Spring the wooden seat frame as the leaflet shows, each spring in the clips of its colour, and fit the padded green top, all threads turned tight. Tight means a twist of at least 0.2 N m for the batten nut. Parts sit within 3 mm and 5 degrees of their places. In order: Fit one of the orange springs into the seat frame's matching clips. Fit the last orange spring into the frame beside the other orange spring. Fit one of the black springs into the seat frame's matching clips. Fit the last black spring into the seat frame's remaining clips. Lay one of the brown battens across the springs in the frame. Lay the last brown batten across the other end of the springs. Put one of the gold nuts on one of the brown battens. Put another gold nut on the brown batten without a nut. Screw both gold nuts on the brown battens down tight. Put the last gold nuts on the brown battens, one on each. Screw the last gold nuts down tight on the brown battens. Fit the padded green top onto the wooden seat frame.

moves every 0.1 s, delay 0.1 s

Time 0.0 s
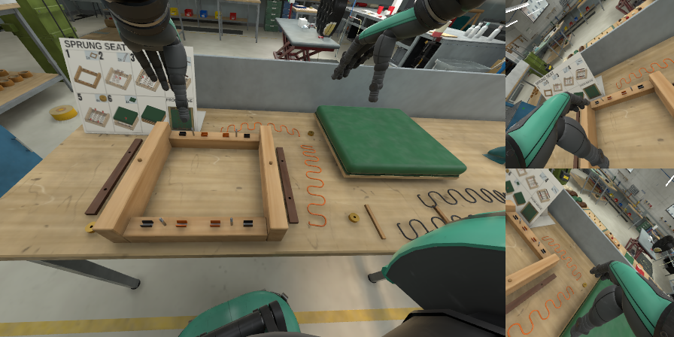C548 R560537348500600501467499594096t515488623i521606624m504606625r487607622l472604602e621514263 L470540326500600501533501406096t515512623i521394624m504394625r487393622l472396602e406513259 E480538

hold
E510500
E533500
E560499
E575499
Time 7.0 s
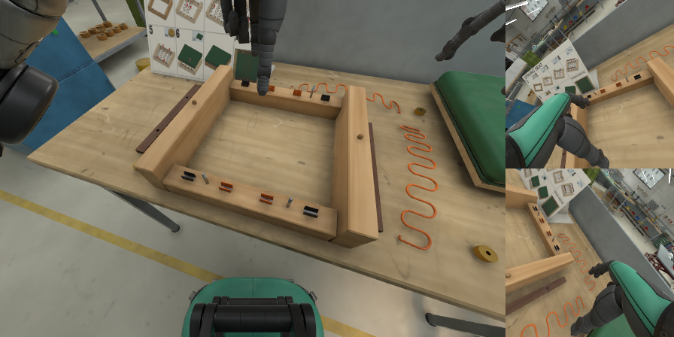C556 R589536324500600499473501596096t515490624i524603625m506603625r490541566l479539560e627528236 L505532318500600501500501400096t515512623i523394624m506394625r490460566l478461560e429526290 E500538

R485514531500480500500
R485513530500481500500
R485513530500481500500
R485513530500480500500
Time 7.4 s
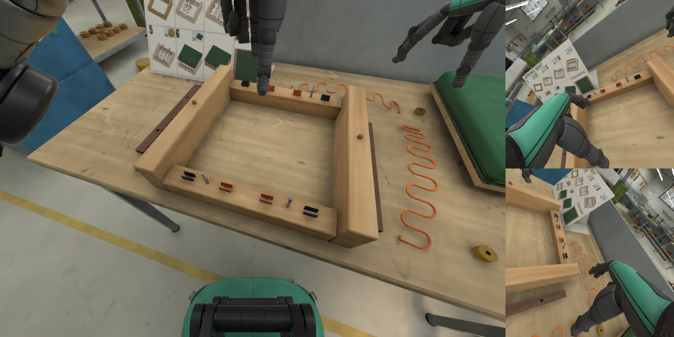C556 R584541336500600498450501586096t515491624i524603625m506603625r490541566l478539560e624531247 L505532318500600501500501400096t515512623i523394624m506394625r490460566l478461560e429526290 E500538

R486514530500480499500e481503533
R485514530500480499500
R485513531501481500500
R485515531500481500500
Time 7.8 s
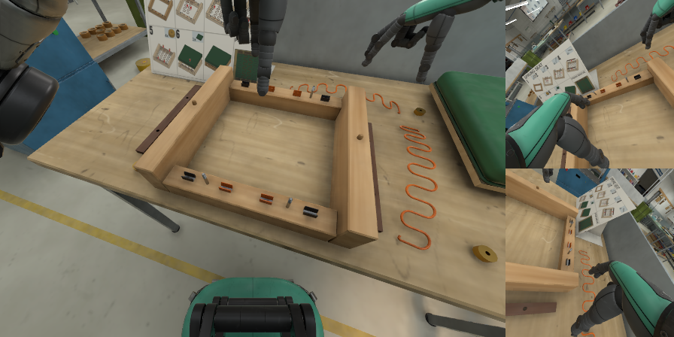C556 R577547349501600498427503568096t515491624i524603625m506603625r490541566l478539560e615533262 L505532318500600501500501400096t515512623i523394624m506394625r490460566l478461560e429526290 E500538

R485516532500480499500
R485517532501481499500
R486518530501483499500
R489519524501486499500
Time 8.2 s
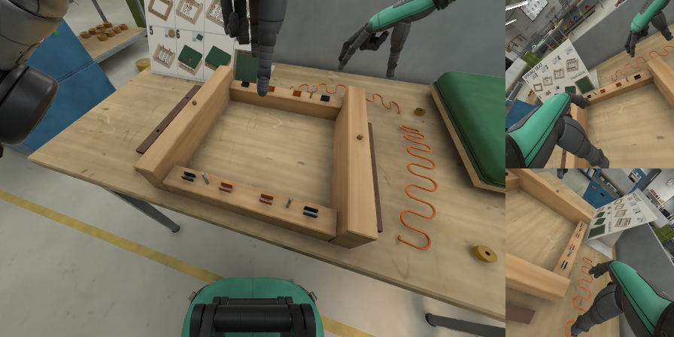C556 R571554362502600498410503544096t515491624i524603625m506603625r490541566l478539560e600532278 L505533318500600501500501400096t515512623i523394624m506394625r490460566l478461560e429526290 E500538

R492518516500490499500
R497511508500495500500
hold
hold
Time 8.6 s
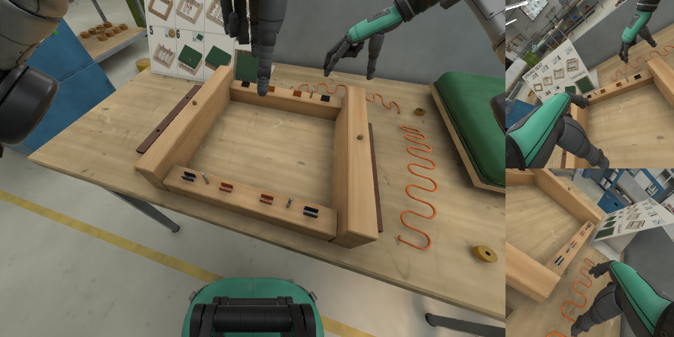C556 R567562370503600498405503530096t515491624i524603625m506603625r490541566l478539560e585529286 L505533318501600501500501400096t515512623i523394624m506394625r490460566l478461560e429526290 E500538

hold
hold
hold
R500508499501500500500
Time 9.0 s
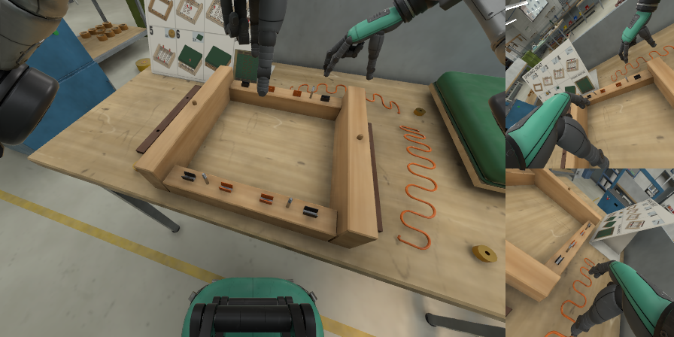C556 R567561370503600498405503530096t515491624i524603625m506603625r490541566l478539560e586529286 L505533318501600501500501400096t515512623i523394624m506394625r490460566l478461560e429526290 E500538

R499516499
R500522499
R500522500501500500500
R500518500
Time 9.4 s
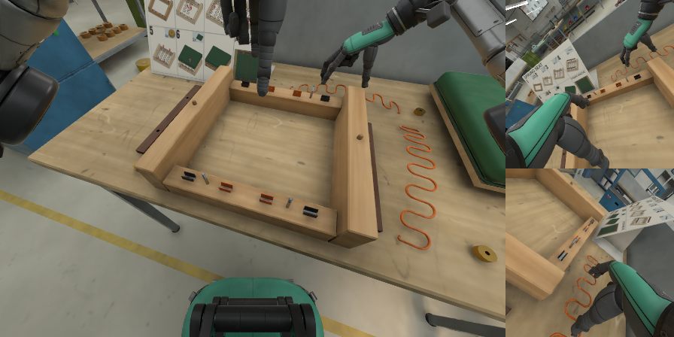C556 R567568370503600499405503530096t515491624i524603625m506603625r490541566l478539560e588533285 L505533318501600501500501400096t515512623i523394624m506394625r490460566l478461560e429526290 E500538

R500512499
R500509499
R500509500
R500506500
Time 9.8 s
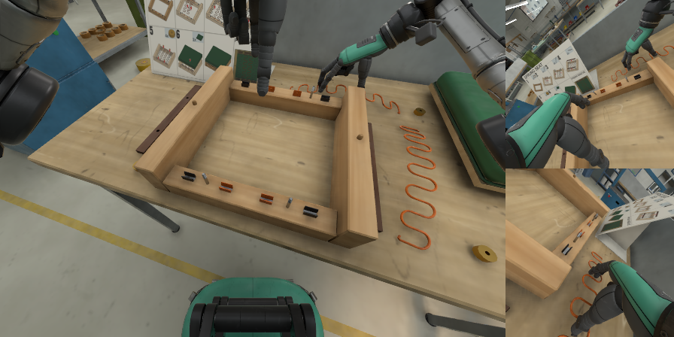C556 R567574370503600500405503530096t515491624i524603625m506603625r490541566l478539560e589537284 L505533318501600501500501400096t515512623i523394624m506394625r490460566l478461560e429526290 E500538

hold
hold
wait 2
Rt500503500i500496500m500497500
Rt500509500i500490500m500492500
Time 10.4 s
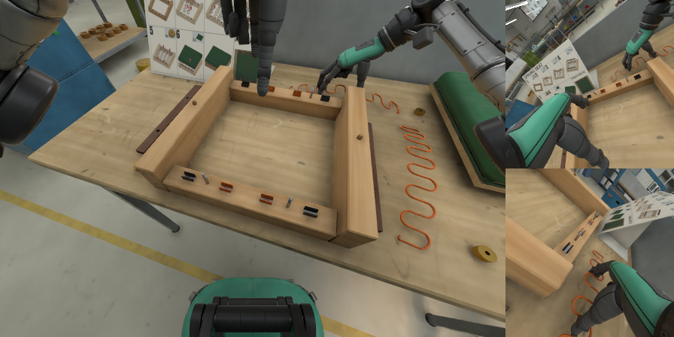C556 R567575370503600500405503530096t515491624i524602625m506603625r490541566l478539560e589538284 L505533318501600501500501400096t515512623i523394624m506394625r490460566l478461560e429526290 E500538

Rt500512500i500487500m500488500
Rt500503501i500492500m500488500
Ri500497501m501500500
Rt500507501i499494501m501500500r500500498l501500498
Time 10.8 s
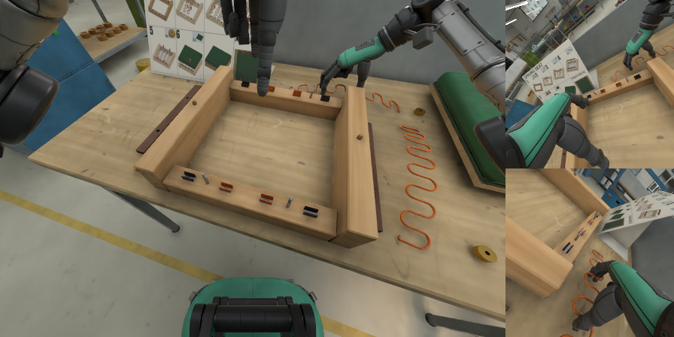C556 R567575370503600500405503530081t515496625i524593625m506590625r490541566l478539560e589538284 L505533318501600501500501400096t515512623i523394624m506394625r490460566l478461560e429526290 E500538

Rt501518503i499492501m500497500r500500497l501500497
Rt501521503i499490501m499493500
R500498500t501520501i499486500m499491499r500500497l501500497 L499499500
R500492500t501520500i499485500r500500497 L493499500e489493497
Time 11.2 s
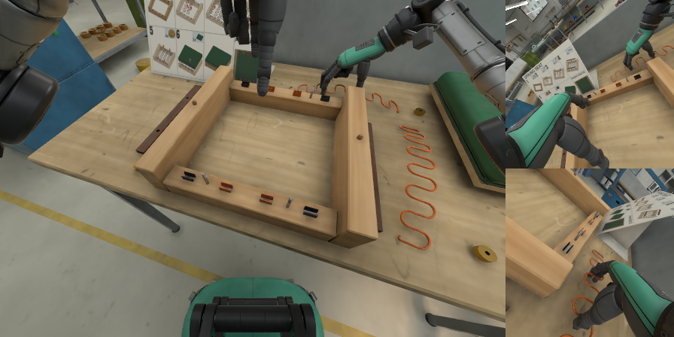C556 R567575370503600500405503530078t515499626i524594625m506590625r490540563l479539557e589538284 L505533318501600501500501400096t515512623i523394624m506394625r490460566l478461560e429526290 E500538

R499484499500501500500l501500498 L485498500e480489494
R499476498499505500500m500497500r500500497l500500498e506489498 L477497500500501501500e473488491
R499472497498510500500 L472496500e469489488
R498469495498514500500i499486501r500501497l500500498 L467495501500501500500e463488483
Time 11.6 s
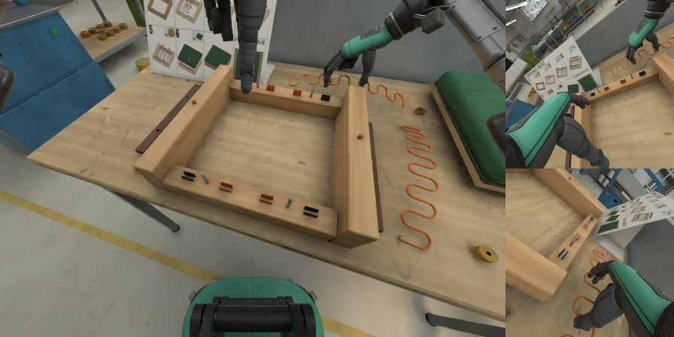C556 R567568369503600498406504535074t514500625i523592625m506586625r490540560l479539554e590535284 L498532318500600501499501400096t515512623i523394624m506394625r490460566l478461560e422522287 E500538

R497469492498517501500 L463494501500502500500e460486478
R496470489498519501500r500501498l500501498 L460493501500502500500e461488475
R496474486497519501500 L459493501500502500500e465497476
R495476484497519501500 L459494502499502500500e468504477
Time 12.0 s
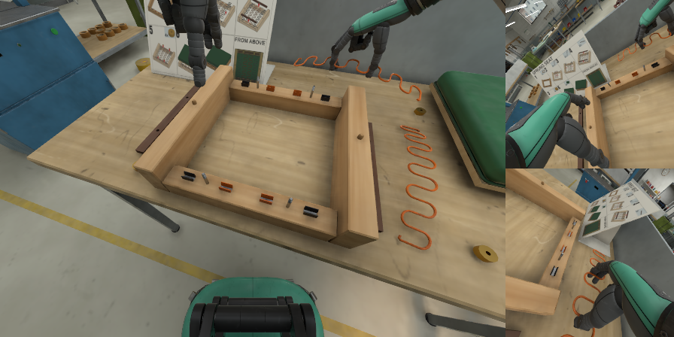C556 R566555365502600495418504557074t514501625i523593625m506586625r490541558l479540552e597532280 L482529319500600501497501400096t515512623i523394624m506394625r490460566l478461560e406517279 E500538

R495478484497520502500i499485501r500501499l500501499 L458494502499502500500
R495480483497520502500 L459493502500502500500
R494481481497519502500 L459493501500502501500
R493482480497519502500r499501499l500501500 L459494501500502501500
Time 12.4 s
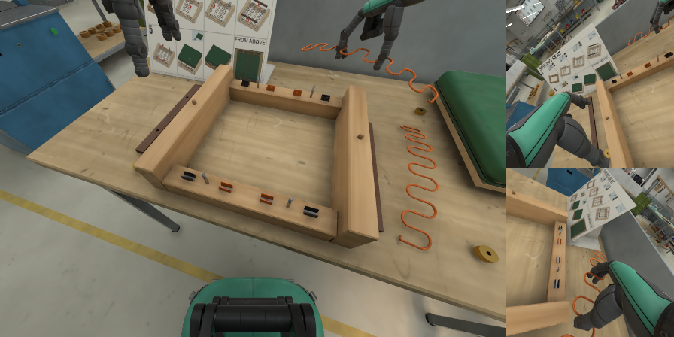C556 R563546358497600491437505578074t514501625i523593625m506586625r490542557l478541551e605531274 L464527320500600500494500400096t515512623i523394624m506394625r490460566l478461560e393519269 E500538

R494484479498519502500 L459494502500502500500
R493486478498519503500 L459495502499502500500
R493487477498519503500 L459494502
R492489475498519503500 L459495501500502501500e485503475
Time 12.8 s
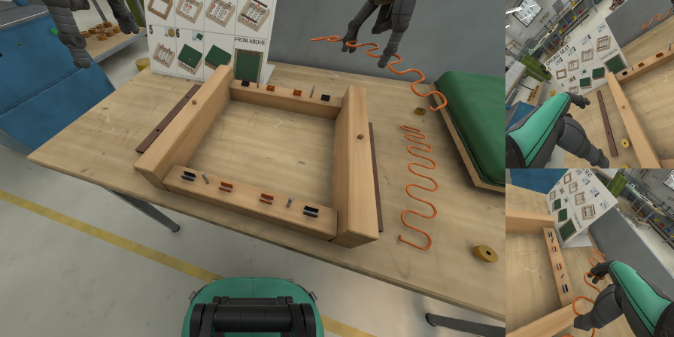C556 R560539348490599490464506593074t514501625i524593625m506586625r490543556l478542551e612529266 L445524321500600500490500400096t515512623i523394624m506394625r490460566l478461560e383522256 E500538

R492493473498519503500 L460497501e485502473
R492499473498518503500 L465499501500501500500
R492506475498516502500 L470501501500501500500
R495512483498513502500 L478504501
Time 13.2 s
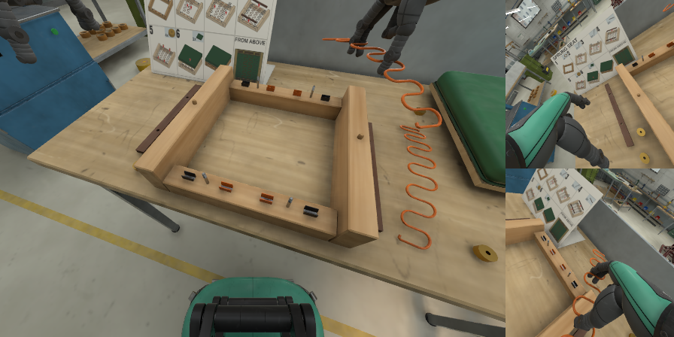C556 R557538338484598492486506599074t514501625i524593625m506586625r490543556l478542551e616529262 L431524322500600500488500401096t515512623i523394624m506394625r490460566l478461560e379523248 E500538

R497515491499510502500e507500489 L485507501
R499510496e503499495 L493505500
L498502500
R500500500499500500500
